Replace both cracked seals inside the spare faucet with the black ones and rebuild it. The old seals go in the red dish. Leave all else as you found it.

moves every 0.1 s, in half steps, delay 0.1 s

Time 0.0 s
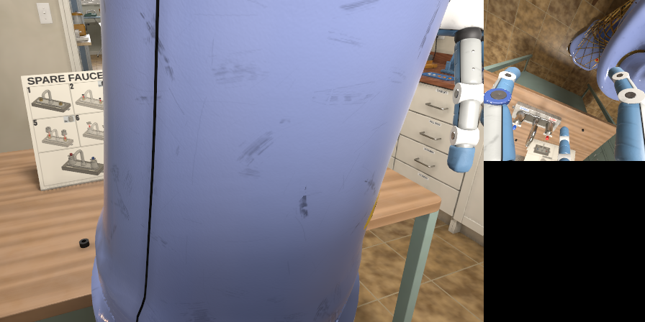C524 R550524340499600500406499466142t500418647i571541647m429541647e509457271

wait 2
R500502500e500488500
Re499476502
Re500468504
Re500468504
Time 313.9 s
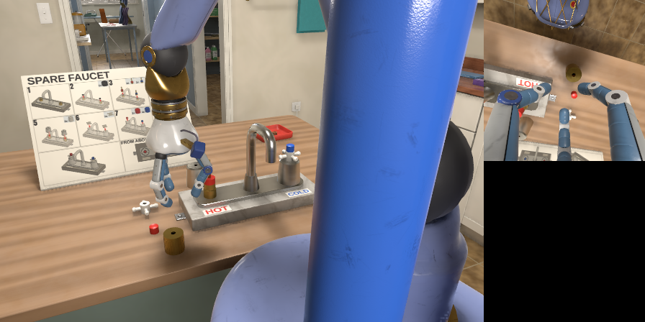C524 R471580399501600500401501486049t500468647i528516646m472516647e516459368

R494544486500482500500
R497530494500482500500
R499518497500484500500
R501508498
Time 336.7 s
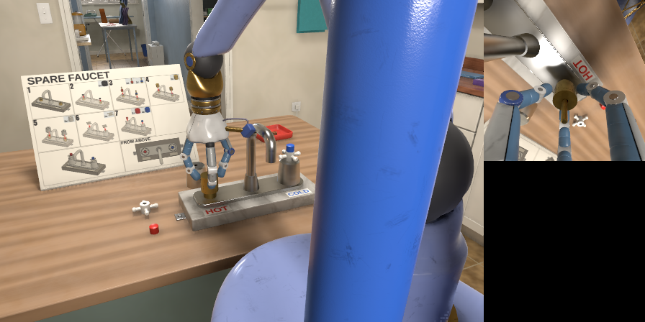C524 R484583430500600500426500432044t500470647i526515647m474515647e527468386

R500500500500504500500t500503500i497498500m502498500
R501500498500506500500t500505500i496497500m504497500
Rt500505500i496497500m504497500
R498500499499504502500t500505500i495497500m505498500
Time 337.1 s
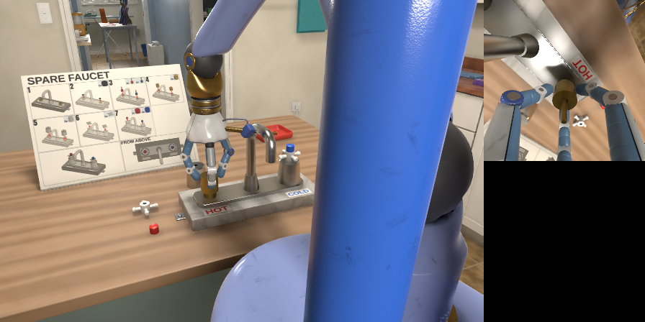C524 R484584430500600500425500434038t500473647i524513647m476514647e527468386

R498500499500506500500t500505500i495498500m501500500
R500500500500512500500t500501499i498500499m502499499
R500500500500548500500t500506498i492496497m507495497
R500500500499586502500t500510495i487493493m514491493
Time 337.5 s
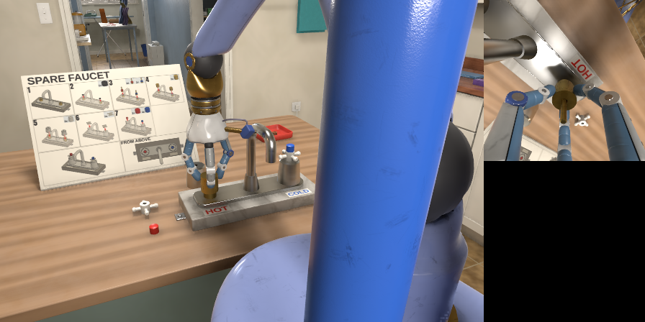C524 R484584430500600500419500441035t500475647i522512647m477513647e526467385

R500500500499604502500t500512495i484492492m516490492
R500498500500608500500t500513495i483491492m516490492
R500498500500610500500
R500498500500610500500
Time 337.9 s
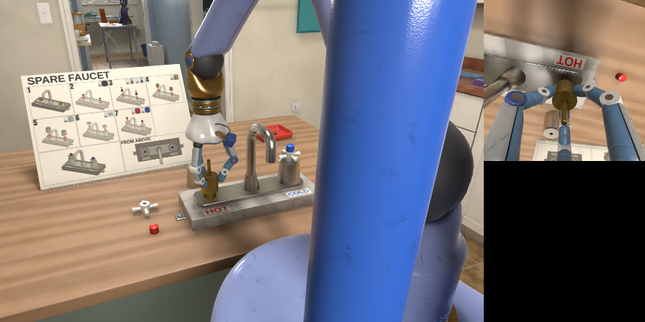C524 R484584430500600500401500513032t500476646i521511646m479512646e520466382

R500498500500608500500
R500498500500608500500
R500498500502608501500
R500498500502608501500
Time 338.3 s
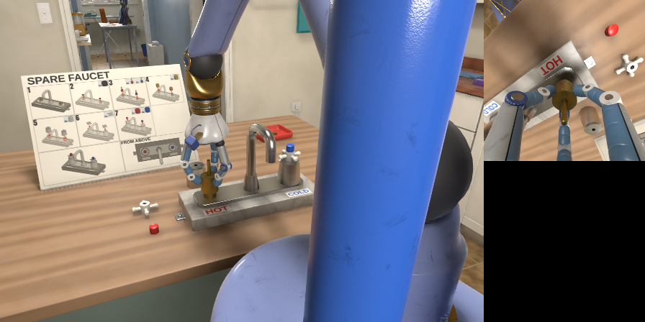C524 R484584430500600500442500581032t500476646i521511646m479512646e514466379

R500498500499608502500
R500498500499608502500
R500498500500608500500
R501498498500608500500
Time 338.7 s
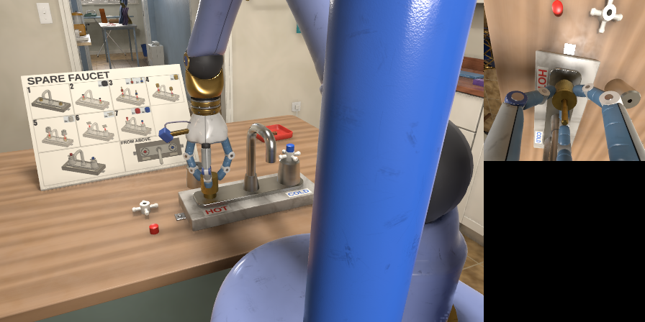C524 R484584430500600500518500598032t500476646i521511646m479512646e509466376

R501498498500608500500
R501498498500608500500
R501498498500608500500
R501498498502608501500
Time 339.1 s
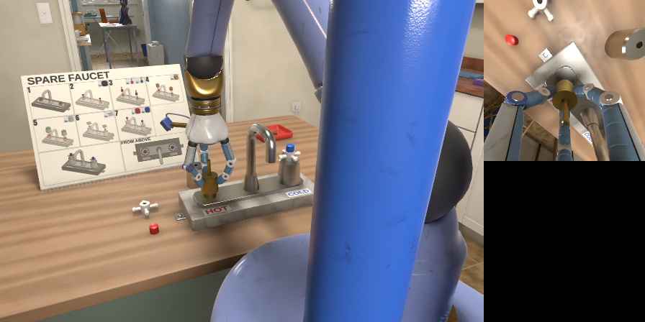C524 R484584430500600499583500555032t500476646i521511646m479513646e503467372

R501498498500608500500
R501498498500608500500
R501498498500608500500i482492492m514489493
R501498498500602500500
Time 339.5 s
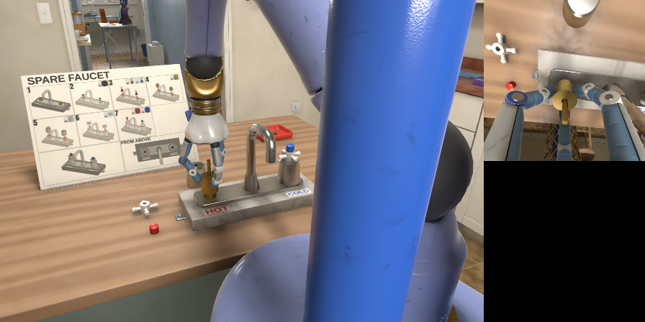C524 R484584430500600500598500478032t500476646i521511646m479512646e497469369

R501498498500564500500
R499496497500524500500
hold
hold
